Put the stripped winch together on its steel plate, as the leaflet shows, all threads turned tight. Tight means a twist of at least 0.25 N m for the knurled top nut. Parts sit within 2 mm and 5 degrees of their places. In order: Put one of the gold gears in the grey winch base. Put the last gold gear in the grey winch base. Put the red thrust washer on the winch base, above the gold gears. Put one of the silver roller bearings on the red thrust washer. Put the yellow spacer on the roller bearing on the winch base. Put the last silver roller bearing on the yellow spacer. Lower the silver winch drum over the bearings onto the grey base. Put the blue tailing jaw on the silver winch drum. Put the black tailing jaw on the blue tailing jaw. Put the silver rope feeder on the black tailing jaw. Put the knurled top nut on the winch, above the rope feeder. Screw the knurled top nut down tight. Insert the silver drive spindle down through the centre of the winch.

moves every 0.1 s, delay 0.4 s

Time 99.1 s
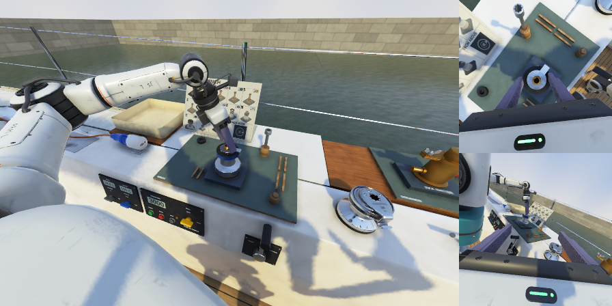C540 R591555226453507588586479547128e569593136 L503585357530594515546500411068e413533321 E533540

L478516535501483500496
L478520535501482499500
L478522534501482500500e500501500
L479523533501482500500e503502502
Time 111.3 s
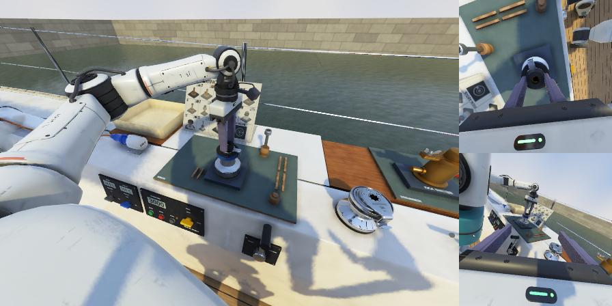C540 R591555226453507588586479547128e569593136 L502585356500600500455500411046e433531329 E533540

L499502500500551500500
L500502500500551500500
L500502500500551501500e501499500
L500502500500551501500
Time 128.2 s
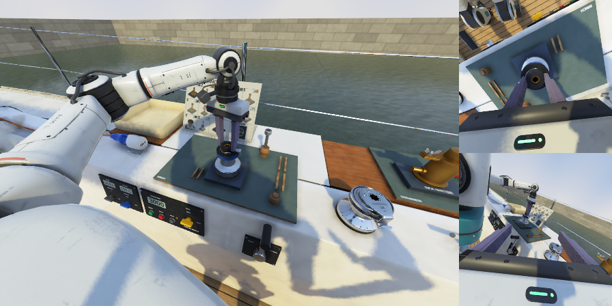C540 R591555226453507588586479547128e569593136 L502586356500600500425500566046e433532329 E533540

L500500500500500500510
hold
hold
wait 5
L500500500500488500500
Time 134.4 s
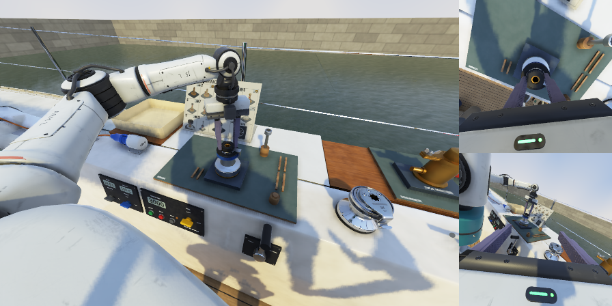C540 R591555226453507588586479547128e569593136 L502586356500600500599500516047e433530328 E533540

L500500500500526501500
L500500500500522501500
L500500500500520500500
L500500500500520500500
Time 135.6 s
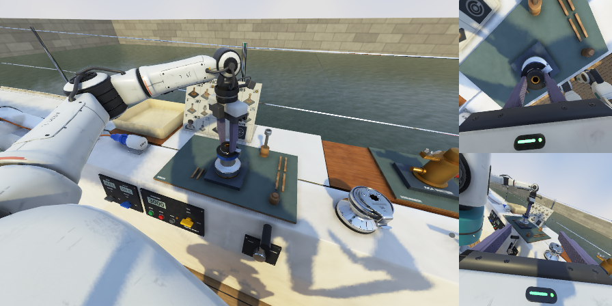C540 R591555226453507588586479547128e569593136 L502586356500600500566500425046e433531328 E533540

L500500500500509500500
hold
hold
L500500500500503500513
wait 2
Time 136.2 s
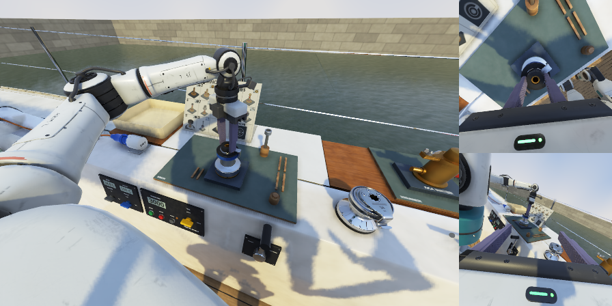C540 R591555226453507588586479547128e569593136 L502586356500600500562500422047e433531328 E533540

hold
hold
hold
L504491502
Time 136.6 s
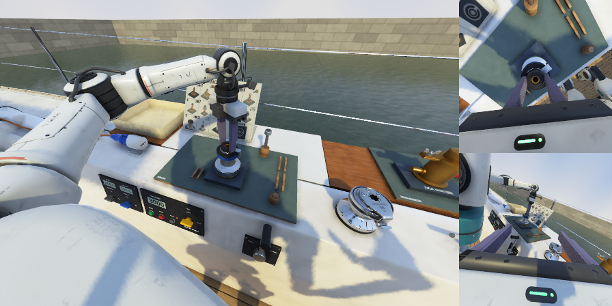C540 R591555226453507588586479547128e569593136 L502586356500600500561500421057e433531328 E533540

L510482507501499500500
L524480516503495497500
L537483525506491494486
L544487530509489493500
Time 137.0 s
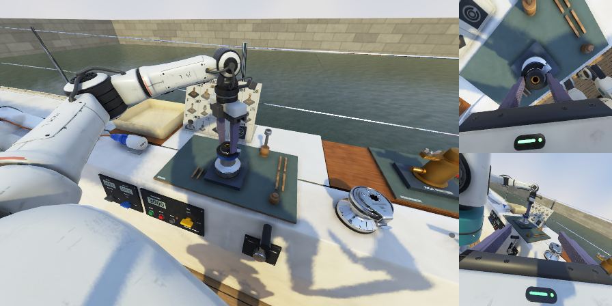C540 R591555226453507588586479547128e569593136 L502586356500600500560500420060e433531328 E533540

L547490532510488492500
L549493533510487491500
L548496533510486491500
L546501531510487492500
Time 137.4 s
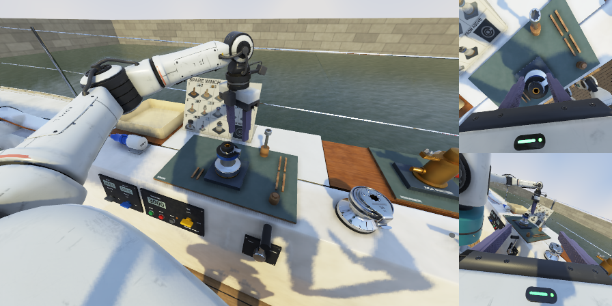C540 R591555226453507588586479547128e569593136 L512579363504600504566501425060e442527330 E533540

L541506528509489493500
L527511520506492494500
L514513511504496496500
L505508505503498498500
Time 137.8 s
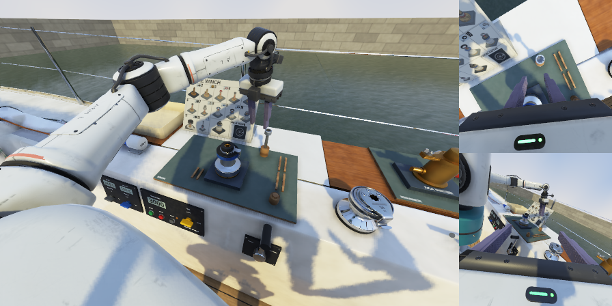C540 R591555226453507588586479547128e569593136 L535575379514597522581501441046e459526329 E533540

L502503501
hold
hold
hold
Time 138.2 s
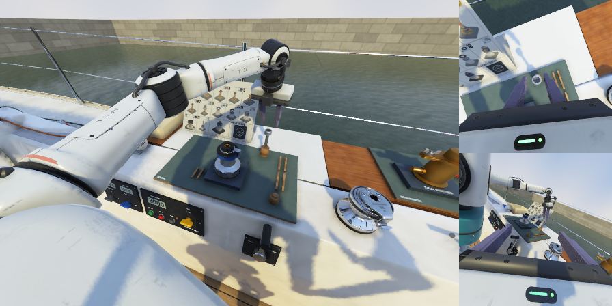C540 R591555226453507588586479547128e569593136 L546580386518593531586500449046e469528328 E533540

L501506500
L501513500
L501517500
L501518500
L500515500
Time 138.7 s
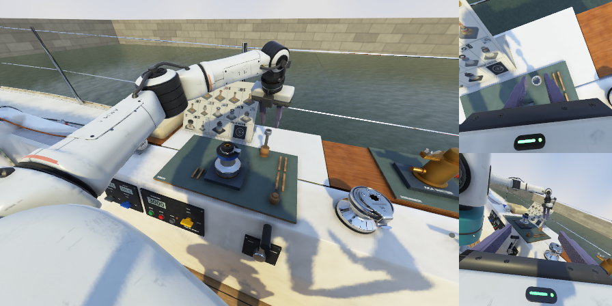C540 R591555226453507588586479547128e569593136 L546580386518593532586500450046e469529328 E533540

L500509500
L500504500
hold
hold
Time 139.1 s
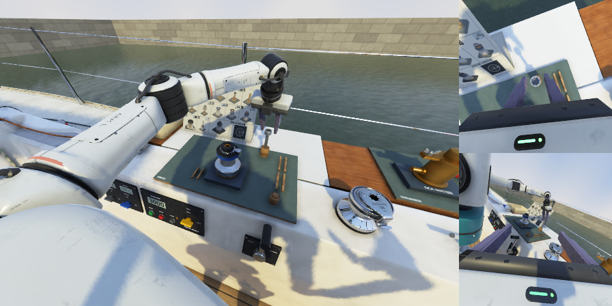C540 R591555226453507588586479547128e569593136 L546587386518593532586500450046e469532328 E533540

L500500500499500500479
hold
hold
hold
hold
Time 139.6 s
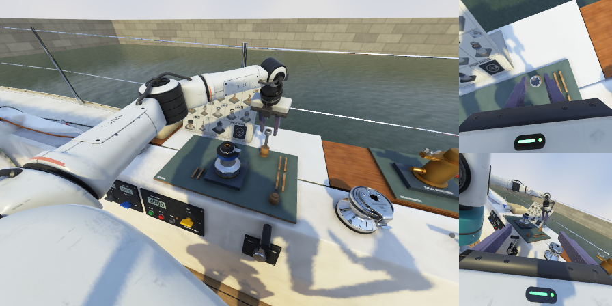C540 R591555226453507588586479547128e569593136 L546589386518593532586500450046e468533329 E533540

hold
L500500500500500500495
hold
hold
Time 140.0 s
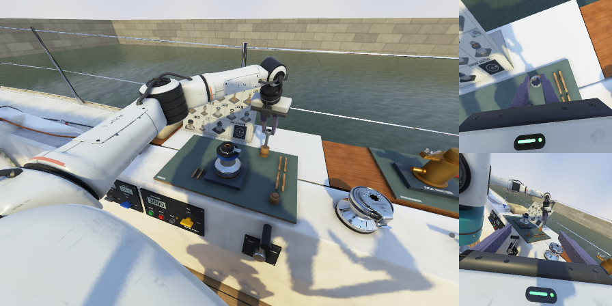C540 R591555226453507588586479547128e569593136 L546589386518593531586500450029e469533328 E533540

L500491500
L500481500
L501469500
L499462499
L492464495
L484469490501500500500
L475471484e468483503
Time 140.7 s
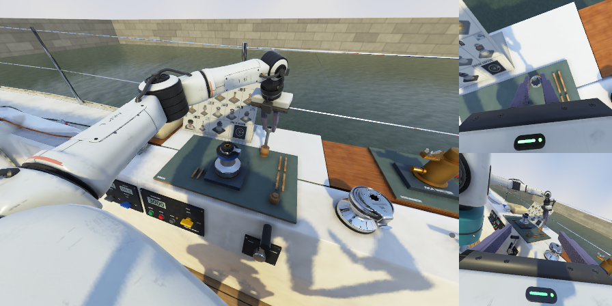C540 R591555226453507588586479547128e569593136 L546584386518593531586500450029e469531328 E533540

L469471479e462485502
L465473477
L465474477
L465474476
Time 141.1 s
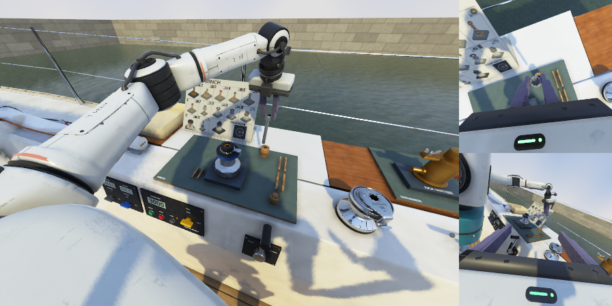C540 R591555226453507588586479547128e569593136 L541569383518593532586500450029e466524328 E533540

L464475475
L463477476
L463481476
L466488477
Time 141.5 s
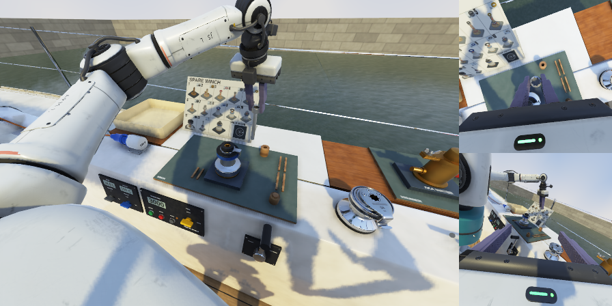C540 R591555226453507588586479547128e569593136 L528559374519593532586500450029e448519328 E533540

L471496480
L481505487
L490509494
L497507498
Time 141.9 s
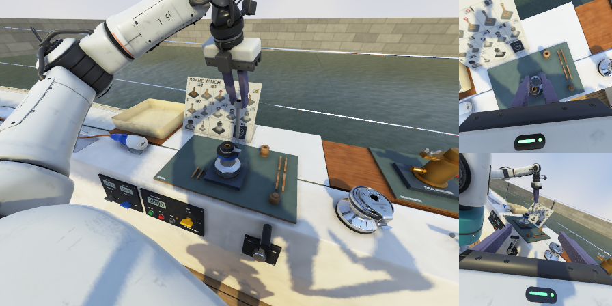C540 R591555226453507588586479547128e569593136 L510548362519593532586500450029e433517326 E533540

hold
hold
hold
hold
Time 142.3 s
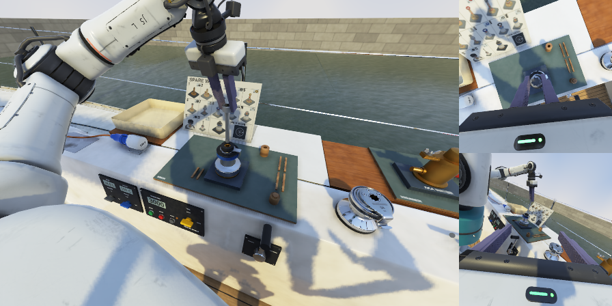C540 R591555226453507588586479547128e569593136 L503550357518593532586500450029e424519324 E533540

L499503500
L499507500
L500508500
L501508499
L500509499
L499510500
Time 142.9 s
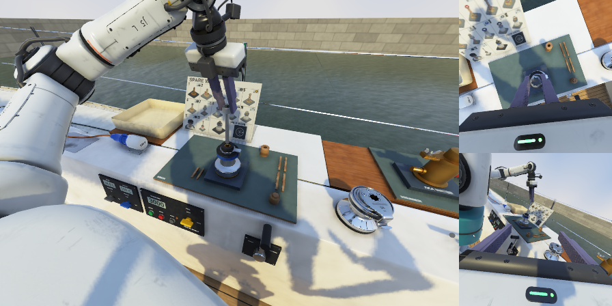C540 R591555226453507588586479547128e569593136 L503551357518593531586500450029e424520324 E533540

L500514500
L500519500e496504499
L500524500
L500526500
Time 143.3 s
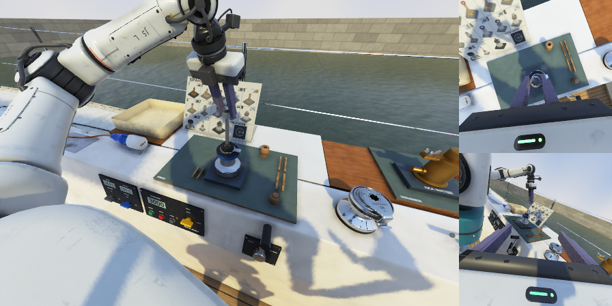C540 R591555226453507588586479547128e569593136 L503555357518593532587500450029e422522324 E533540

L500528499
L499528499
L499527499
L500525500
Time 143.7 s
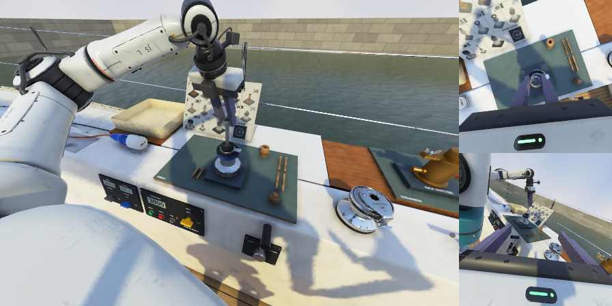C540 R591555226453507588586479547128e569593136 L503562357518593532587500450029e420524323 E533540

L500519499
L500512499
L499506499
hold
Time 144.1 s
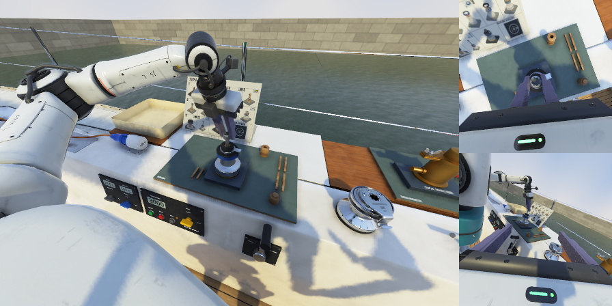C540 R591555226453507588586479547128e569593136 L503576357519593532586500450029e418529323 E533540

hold
L500501499499499501513
hold
hold
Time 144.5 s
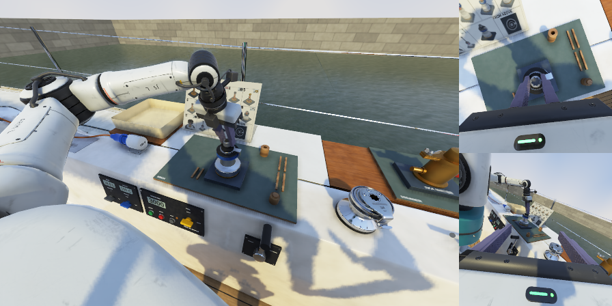C540 R591555226453507588586479547128e569593136 L503582357519593532586500450029e417531323 E533540

hold
hold
hold
hold
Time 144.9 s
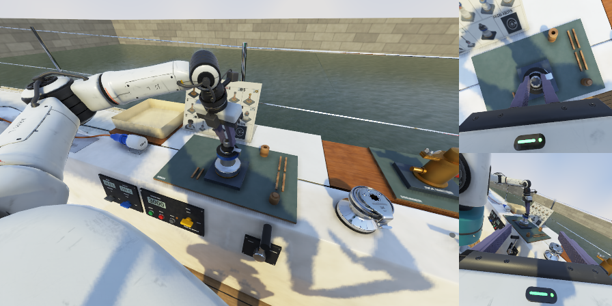C540 R591555226453507588586479547128e569593136 L503582357518593532587500451029e418531323 E533540

hold
L500490501
L499479500500500500540
L497470494500500500540
L494464488500500500540e498485497
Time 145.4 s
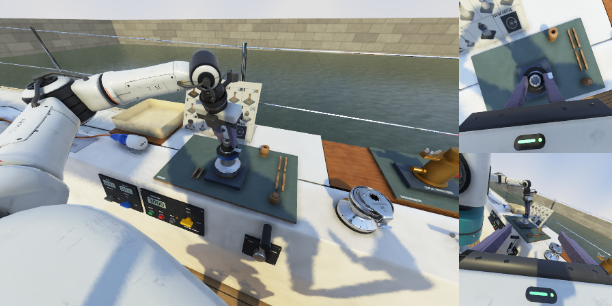C540 R591555226453507588586479547128e569593136 L503583357517593531587500451042e418531323 E533540

L490462480501499500540e494485495
L486462473501498500530e492487494
L484463469500497500500e492486493
L484466468
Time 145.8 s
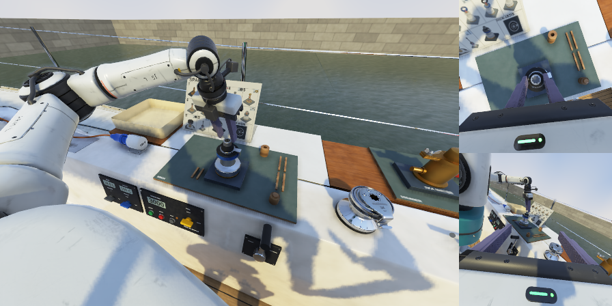C540 R591555226453507588586479547128e569593136 L502576357517593531587500451042e418529323 E533540

L485477471500498500500
L488489476500498500500
L492501484
L496508492
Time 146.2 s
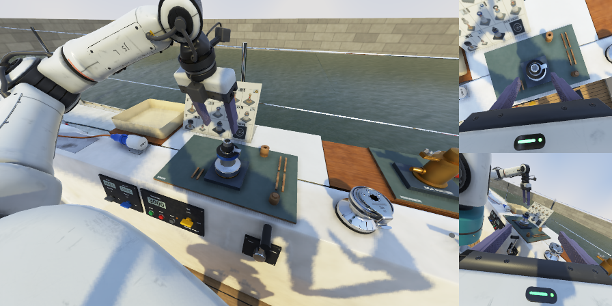C540 R591555226453507588586479547128e569593136 L497558345517593533588500453093e415522320 E533540

L499508497
hold
hold
hold
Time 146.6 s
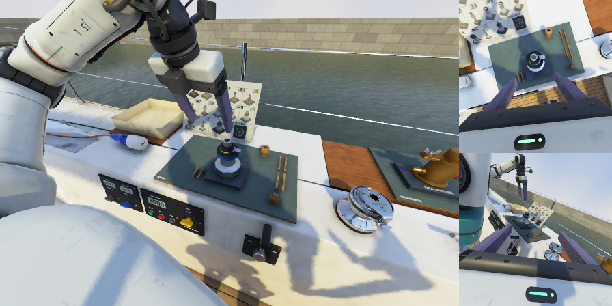C540 R591555226453507588586479547128e569593136 L492551335517593534589500455100e412520318 E533540

hold
hold
hold
hold
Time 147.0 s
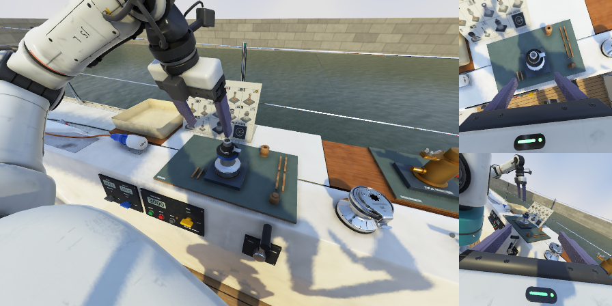C540 R591555226453507588586479547128e569593136 L491553334517593533589500455100e411521318 E533540

hold
hold
hold
hold
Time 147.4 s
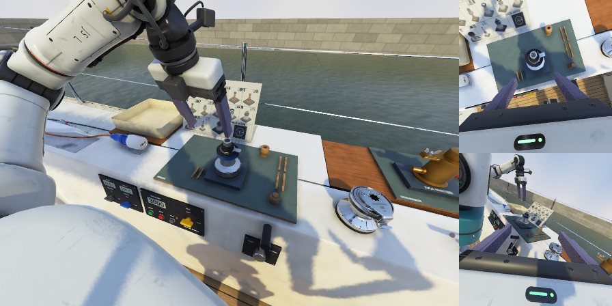C540 R591555226453507588586479547128e569593136 L491553334517593533589500455100e411521318 E533540

hold
hold
hold
hold
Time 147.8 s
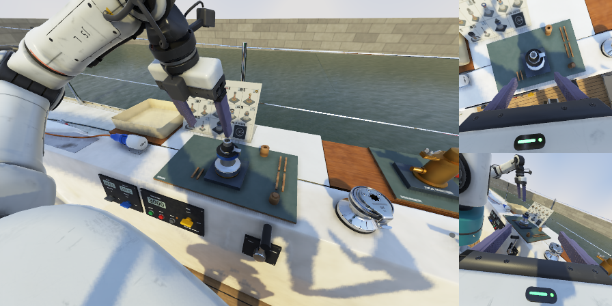C540 R591555226453507588586479547128e569593136 L491553334517593533589500455100e411521318 E533540

done
